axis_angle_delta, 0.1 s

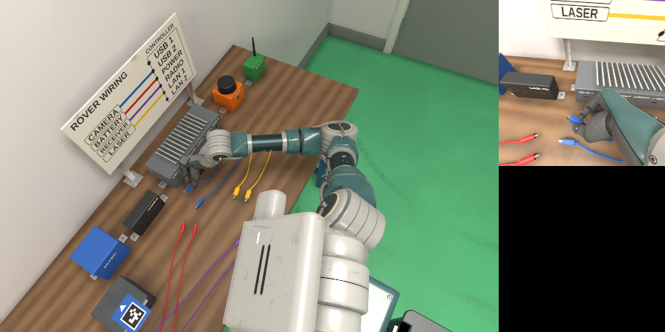R 536 -169 882, -6 53 -85, 95 -23 -21, 0, tips 18 35 125, 16 55 126, 6 45 63, -10 43 56, -22 42 51. Base. Camera 66 55 1804, 32 -35 -88, -85 -52 -11

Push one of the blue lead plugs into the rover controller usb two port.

position: -0.3 -1.4 0.8; rotation: 0.23 0.71 -0.67 14.9; thumb: 0.1 1.3 -0.4; index: 0.2 -1.2 -0.4; middle: 0.0 0.0 0.1; ring: 0.0 0.0 0.0; little: 0.0 0.0 0.0
base: 0.0 0.0 0.0
